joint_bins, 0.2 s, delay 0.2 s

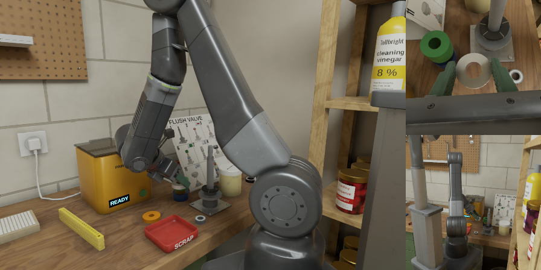R joints -41 38 115 -52 58 150, 440 77 106, 27 -66 -70, -93 -37 0, 50. Torso joints 516. Base. Camera -262 316 417, 89 -40 -21, -41 -91 0

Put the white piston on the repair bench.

129 141 128 118 121 142 98 128 128 128 128
